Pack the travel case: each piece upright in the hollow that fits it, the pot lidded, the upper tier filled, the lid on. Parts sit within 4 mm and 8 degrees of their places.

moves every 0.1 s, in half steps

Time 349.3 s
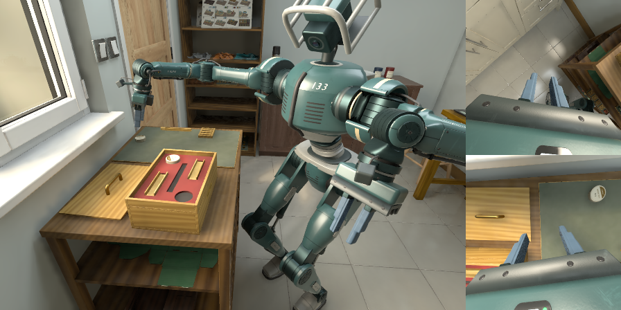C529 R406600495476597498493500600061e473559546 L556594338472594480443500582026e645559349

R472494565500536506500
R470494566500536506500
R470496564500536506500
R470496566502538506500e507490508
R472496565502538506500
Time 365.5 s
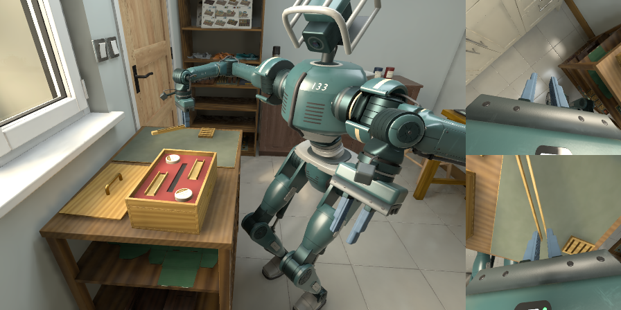C529 R450613519499600500446500584015e500559577 L556594338472594480443501582026e644559349

R512484413500464500500
R511486411500464500500
R511486411500464500500
R511486411500464500500e445496445 Le502500499
R511488411498464501500
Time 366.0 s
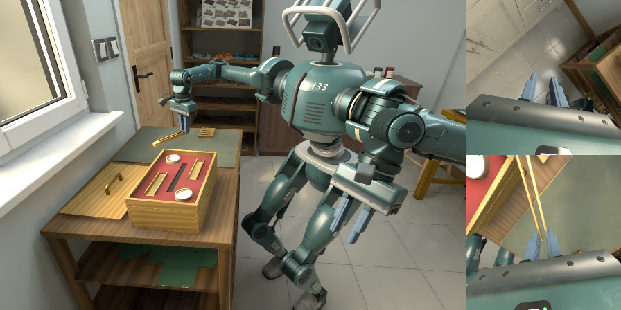C529 R453609494499600500420499560015e485561564 L556594338472594480443501582026e644559349

R511490411498464501500
R513494411499462498500
R512494409499462498500
R512496407500464500500
R513500404498466501500
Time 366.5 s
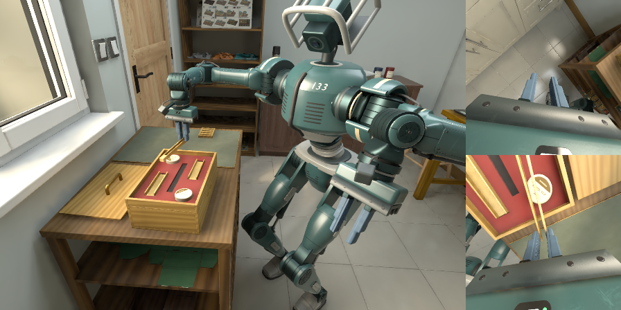C529 R456607468500600500404500529015e472561544 L556594338472594480443501582026e644559349

R513504400498470501500
R511510399500476500500e472496408
R510522414500484500500e482502419
R509530435498492501500
R505534466498496501500
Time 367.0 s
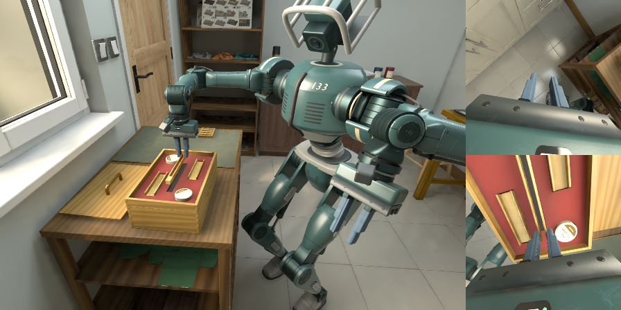C529 R459613446500600500401500512015e465562522 L556594337472594480443501582026e645559349

R500534489
R500522500
hold
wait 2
R500500500
R500502500
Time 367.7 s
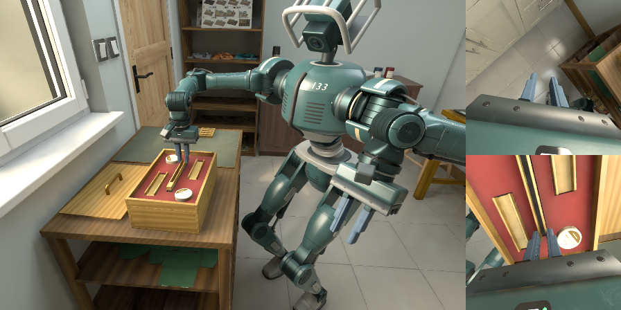C529 R459617445500600500401500512015e465564521 L556594338472594480443500582026e645559349

R500506500
R500508500
R500508500
R500510500
R500510500
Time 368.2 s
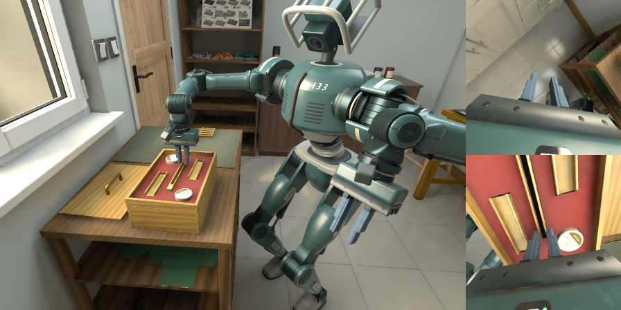C529 R459619445500600500401500512015e465565521 L556594337472594480443500582026e645559349

R500510500
hold
R502504499
hold
R500500500500500500500
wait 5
R500500500500500500510
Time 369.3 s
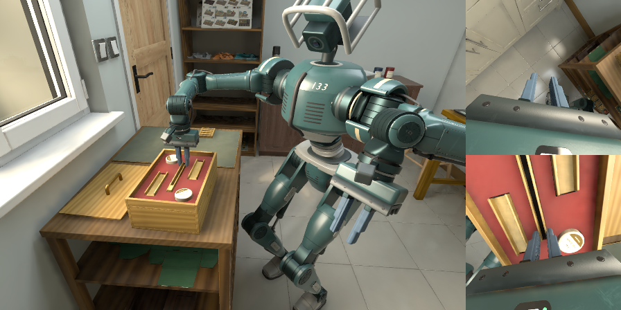C529 R459620445499600499401499512015e465565521 L556594337472594480443500582026e645559349

R500500500500500500505
hold
R500486500
R498466501
R482454498501500502500
